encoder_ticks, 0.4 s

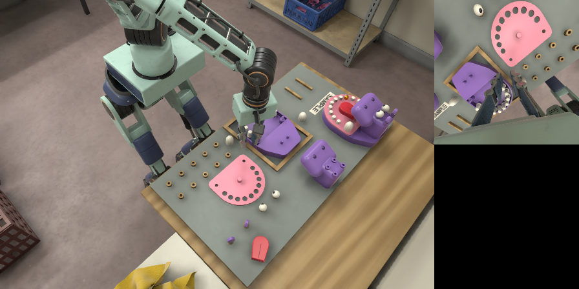R joints 52 32 66 116 -36 56 59, 447 7 85, 0 0 -100, -45 -89 0, 23. Torso joints 308. Base. Camera 741 -418 865, -38 38 -85, 70 71 0
2640,2417,2800,3367,1635,2681,2724,23,308,0,0,2048

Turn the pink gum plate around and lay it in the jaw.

2589,2416,2640,3286,1693,2664,3053,28,309,0,0,2048
